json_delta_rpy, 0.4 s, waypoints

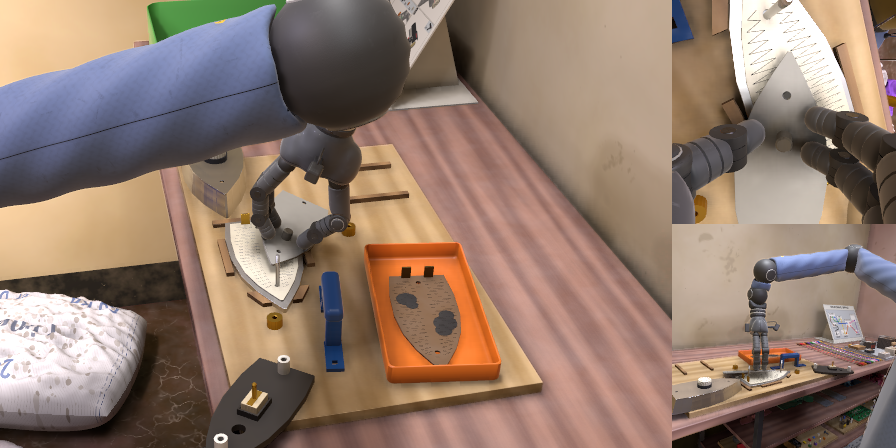R 635 -92 61, -29 14 -95, -77 55 32, 29, tips 0 -27 177, 15 25 178, -15 25 178. Base. Camera 220 -1218 830, 34 78 -53, 93 -38 3

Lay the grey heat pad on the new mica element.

{"arm": {"position": {"x": 0.0, "y": 0.0, "z": -2.0}, "grip": 0.09, "thumb": {"thumb_x": 0.0, "thumb_y": 10.3, "thumb_z": 0.0}, "index": {"index_x": 0.0, "index_y": -8.3, "index_z": 0.0}, "middle": {"middle_x": 0.0, "middle_y": -6.9, "middle_z": 0.0}}}
